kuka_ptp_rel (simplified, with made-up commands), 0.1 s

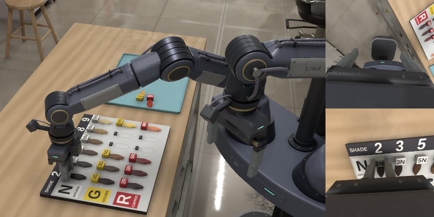R joints -12 64 -50 54 26 69 25, 630 -305 872, 0 0 -100, -73 -68 0, 23. L joints -32 19 -5 78 -16 93 28, 433 109 1153, 0 0 -100, 0 -100 0, 110. Torso joints 492. Camera 952 540 1748, -49 -63 -59, -80 59 3

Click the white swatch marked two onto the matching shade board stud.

R: PTP_REL {A1 -0.07, A2 -0.03, A3 -0.03, A4 0.12, A5 -0.02, A6 -0.13, A7 -0.02}
R: GRIP(36.1)
